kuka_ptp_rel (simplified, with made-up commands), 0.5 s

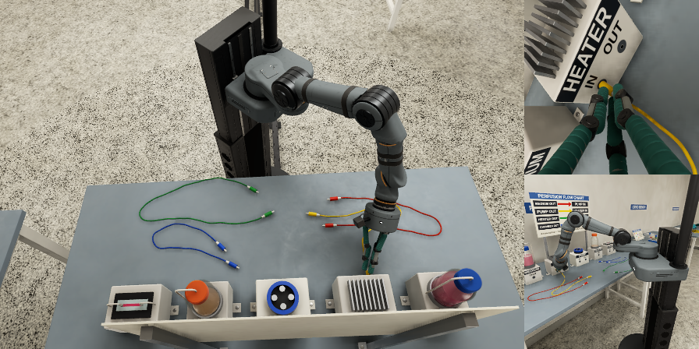R joints 13 -12 60 100 -112 46 -31, 693 -238 58, 35 -64 -69, -92 -38 -11, 10. Torso joints 935. Base. Camera 668 -634 1122, -37 35 -86, 74 67 -5

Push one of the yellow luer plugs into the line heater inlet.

PTP_REL {A1 0.08, A2 -0.09, A3 0.15, A4 -0.08, A5 -0.32, A6 0.01, A7 0.23}
GRIP(22.1)
SET_base({forward -0.2, left 0.2, turn_left 0.04})
